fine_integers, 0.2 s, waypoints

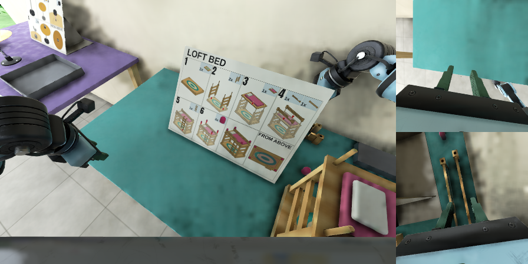R 636 -356 107, 22 34 -91, 85 -53 1, 40. L 429 281 116, 34 3 -94, -61 -75 -24, 40. Base. Head 0 53. Camera 202 0 503, 60 0 -80, 0 -100 0
63577,-35600,10704,-25335,-14017,-5444,4015,42896,28105,11601,-27720,10278,-4766,4007,0,0,0,10,9244

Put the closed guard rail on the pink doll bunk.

64289,-35282,8513,-25456,-14072,-5205,4015,42848,28109,11630,-27724,10281,-4773,4007,-12,1,-1,27,9237
